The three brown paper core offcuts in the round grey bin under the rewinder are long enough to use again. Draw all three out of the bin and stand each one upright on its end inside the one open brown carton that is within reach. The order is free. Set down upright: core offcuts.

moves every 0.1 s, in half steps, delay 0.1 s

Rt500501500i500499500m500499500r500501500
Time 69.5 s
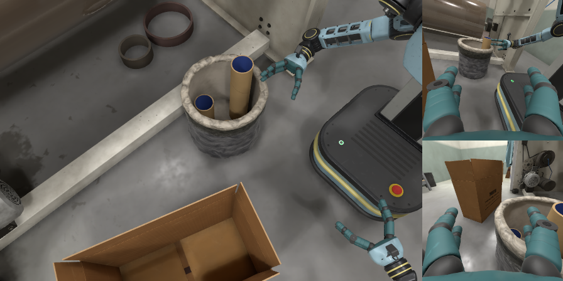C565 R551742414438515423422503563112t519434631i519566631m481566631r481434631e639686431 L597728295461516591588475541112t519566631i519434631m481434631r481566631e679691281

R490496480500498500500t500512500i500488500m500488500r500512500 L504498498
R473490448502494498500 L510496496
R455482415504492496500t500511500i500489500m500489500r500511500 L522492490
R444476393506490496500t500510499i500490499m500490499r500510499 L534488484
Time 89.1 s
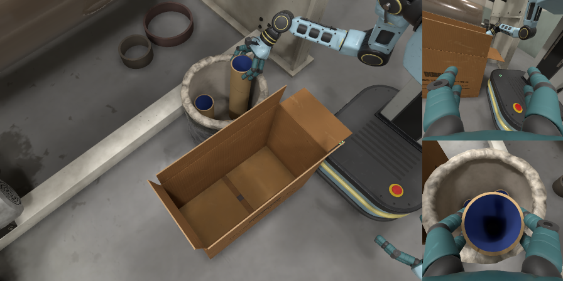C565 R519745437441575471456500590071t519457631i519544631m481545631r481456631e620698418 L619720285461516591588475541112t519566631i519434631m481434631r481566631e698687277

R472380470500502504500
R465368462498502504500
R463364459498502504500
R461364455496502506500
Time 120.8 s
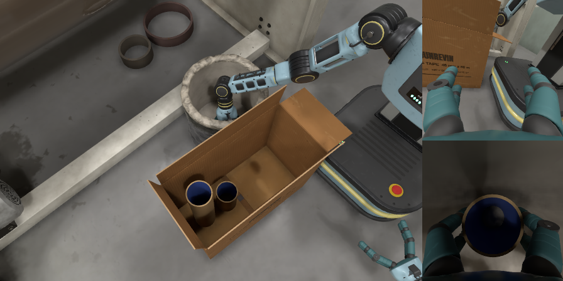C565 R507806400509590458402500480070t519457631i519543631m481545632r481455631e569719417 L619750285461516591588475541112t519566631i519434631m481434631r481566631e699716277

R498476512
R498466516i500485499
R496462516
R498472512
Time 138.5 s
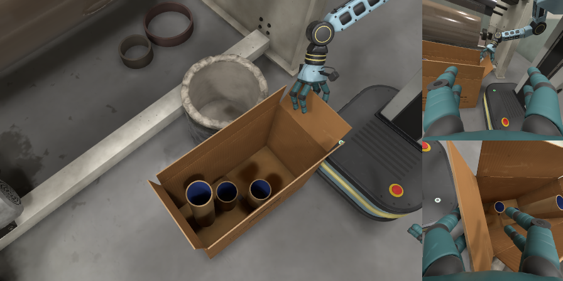C565 R567721380495576435414463464066t519446631i519529631m481529631r481463631e632641441 L619677285461516591588475541112t519566631i519434631m481434631r481566631e699643277

Rt500511501i500487497m500487497r500516498
Rr500513498
Rt500509499i500489497m500489497r500513497
R502500502t500509499i500490498m500490498r500511498
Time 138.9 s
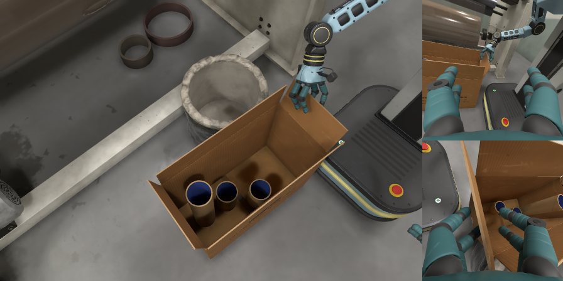C565 R567721380495576435414464464042t519458632i519516628m481516628r481478629e631642441 L619677285461516591588475541112t519566631i519434631m481434631r481566631e699643277

Rt500508499i500491498m500491498r500510498
Rt500509498i500491498m500491498r500510498
Rt500508499i500491499m500491499r500510498
Rt500504500i500512505m500512505r500488503
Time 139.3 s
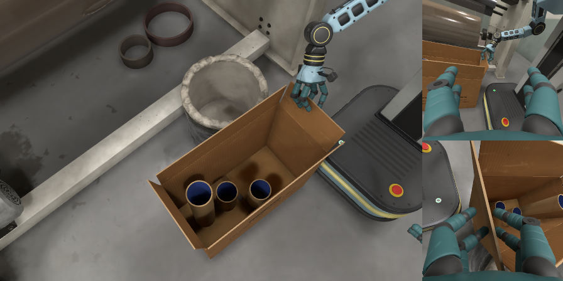C565 R567721380495576435414464464023t519467630i519507626m481507626r481487628e631641441 L619677285461516591588475541112t519566631i519434631m481434631r481566631e699643277

Rm500512505r500491504
Rt500504501i500503504m500509504r500493503
Ri500498501m500503501r500498501
Rt500505500
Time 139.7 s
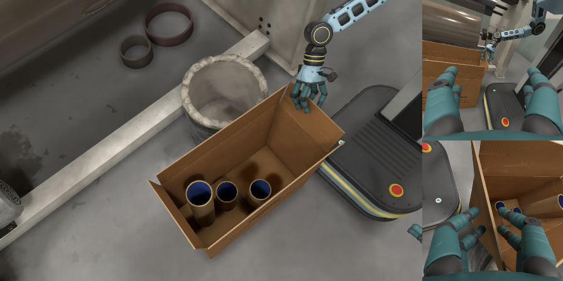C565 R567721380495576435414464464026t519472631i519515631m481516631r481479631e631641441 L619677285461516591588475541112t519566631i519434631m481434631r481566631e699643277

Rt500505500i500495500
Rt500505500i500495500
Rt500505500
Rt500505500i500495500
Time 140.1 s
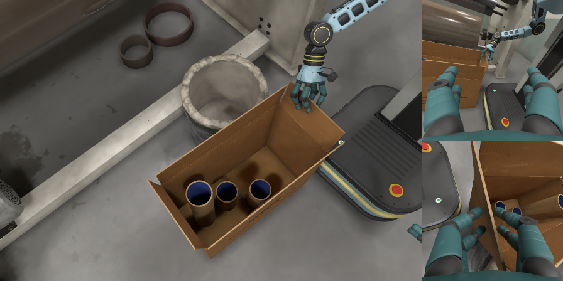C565 R567721380495576435414464464013t519479631i519508631m481516631r481479631e631641441 L619677285461516591588475541112t519566631i519434631m481434631r481566631e699643277

Rt500505500
Rt500505500
Rt500505500
Rt500505500
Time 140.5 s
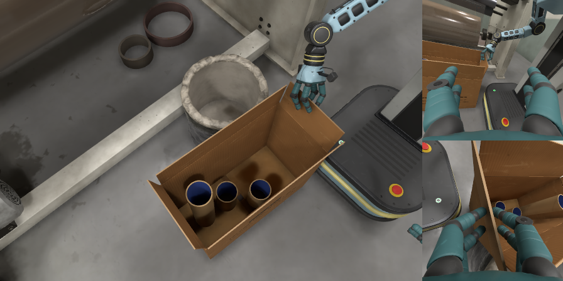C565 R567721380495576435414464464005t519483631i519505631m481516631r481479631e631641441 L619677285461516591588475541112t519566631i519434631m481434631r481566631e699643277

Rt500506500
Rt500506497i500490495m500490497r500510497
Rt500514493i500477486m500477489r500524490
Rt500521488i500466475m500467481r500534482
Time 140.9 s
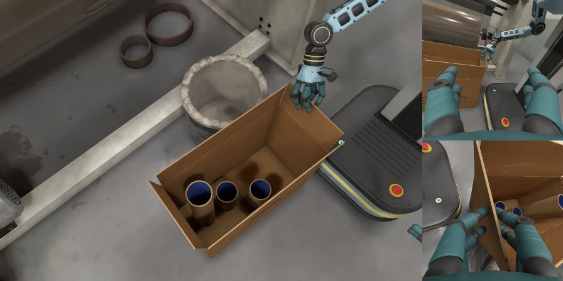C565 R567721380495576435414464464000t519487631i519503631m481509629r481487629e631642441 L619677285461516591588475541112t519566631i519434631m481434631r481566631e699643277

Rt500521488
R500488502m500477485r500521488
R500474500m500477485
R494472490500502500500
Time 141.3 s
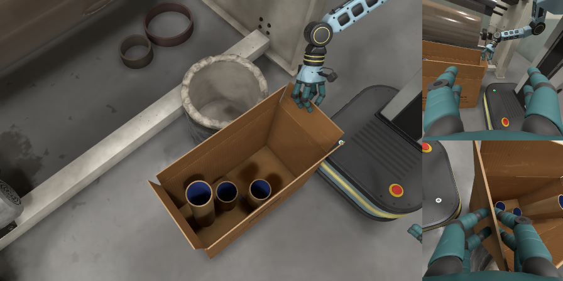C565 R567720380496576435414464464000t519488630i519502630m481506628r481492627e631642441 L619677285461516591588475541112t519566631i519434631m481434631r481566631e699643277

R486478474500504500500
R475486454500506500500
R465490434498506500500
R455494421498508500500
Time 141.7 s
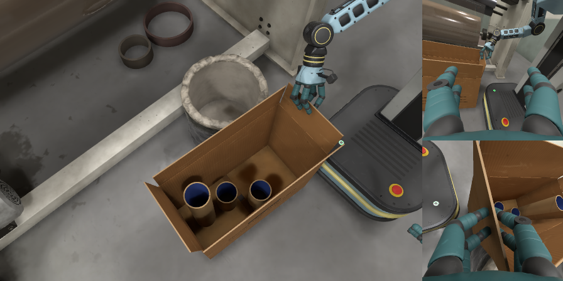C565 R565717375495577436413465465000t519488629i519502631m481505628r481491627e630642441 L619677285461516591588475541112t519566631i519434631m481434631r481566631e699643277

R451496411498508502500i500468475r500523487
R449498405498508502500
R449498405498508502500
R449496407
